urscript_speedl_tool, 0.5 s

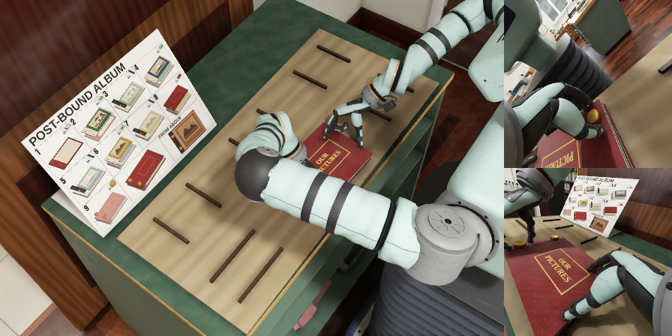R 147 1177 886, -19 82 -54, -95 -2 30, 54, tips 13 -9 104, 13 78 106, 6 36 62. L 63 1173 719, 2 100 -1, -85 2 52, 36, tips 13 -15 104, 20 -64 105, 5 -64 105. Base. Camera 1226, -5 82 57, 100 6 0

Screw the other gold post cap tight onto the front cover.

speedl(in_tool([0.001, 0.000, 0.000, 0.00, 0.00, 0.00]), a=5) # right
rq_move(97) # right
set_thumb([-0.002, 0.000, -0.001]) # right
set_index([0.000, 0.000, 0.000]) # right
set_middle([0.000, 0.000, 0.000]) # right
speedl(in_tool([0.002, 0.000, 0.001, -0.01, -0.05, -2.01]), a=5) # left
rq_move(140) # left
set_thumb([0.000, 0.000, 0.000]) # left
set_index([0.000, 0.000, 0.000]) # left
set_middle([0.000, 0.000, 0.000]) # left
set_base([0.000, 0.000, 0.000])
